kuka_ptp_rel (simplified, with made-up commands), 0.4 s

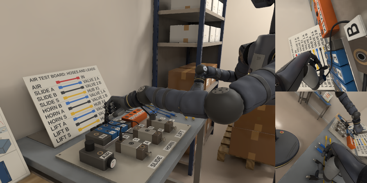R joints -16 56 7 134 83 -76 -43, 312 -244 866, 0 0 -100, 24 97 0, 14, tips 17 26 106, 17 68 108, 7 43 75, -10 40 66, -22 39 59. L joints 69 38 -82 83 24 -34 -11, 740 181 921, 75 37 -55, -43 90 2, 1, tips 19 -35 107, 18 -56 109, 7 -45 63, -10 -42 56, -22 -42 51. Torso joints 676. Base. Camera 448 938 1251, 18 -95 -25, -98 -19 0

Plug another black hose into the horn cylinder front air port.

R: PTP_REL {A1 -1.79, A2 -2.10, A3 -2.62, A4 -2.98, A5 -2.95, A6 2.61, A7 -3.56}
R: GRIP(14.4)
L: PTP_REL {A1 -1.54, A2 -0.47, A3 0.29, A4 -1.32, A5 -1.59, A6 1.25, A7 0.56}
L: GRIP(0.0)
